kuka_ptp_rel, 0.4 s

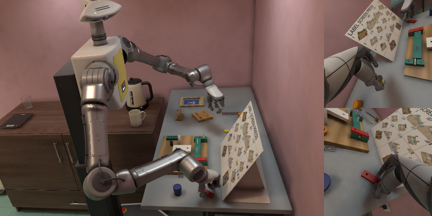R joints -1 50 -26 113 52 -50 -16, 479 -319 19, 1 0 -100, 69 72 1, 17, tips 16 27 122, 17 74 123, 7 47 79, -11 44 71. L joints 33 51 -49 117 53 -57 7, 575 158 152, 0 0 -100, -58 82 0, 17, tips 16 -27 122, 18 -74 123, 7 -47 80, -11 -43 71. Torso joints 910. Base. Camera 399 -1259 922, -7 89 -45, 99 3 -11

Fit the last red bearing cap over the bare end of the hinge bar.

R: PTP_REL {A1 0.21, A2 -1.41, A3 -1.10, A4 -2.24, A5 -0.72, A6 1.28, A7 -1.10}
R: GRIP(19.9)
R: SET_ring({ring_x 0.0, ring_y -1.0, ring_z 0.8})
L: GRIP(16.8)
